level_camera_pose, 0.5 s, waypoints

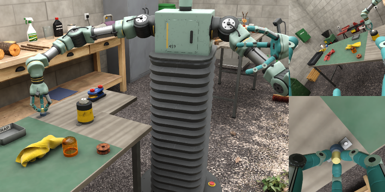R -553 622 1361, 0 100 0, -97 0 25, 18, tips 0 -19 145, 14 8 145, -14 8 145. L 347 220 955, -100 7 5, 5 6 100, 142, tips 0 82 147, 71 -41 147, -71 -41 147. Base. Camera 661, -1 38 93, 100 2 0
R362655590500600500403500525018t500500500i500500500m500500500 L587555489400507505505506600142t500500500i500500500m500500500 B500500500

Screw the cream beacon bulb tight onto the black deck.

R362656590500600500403500525014t500508502i496497502m496502502
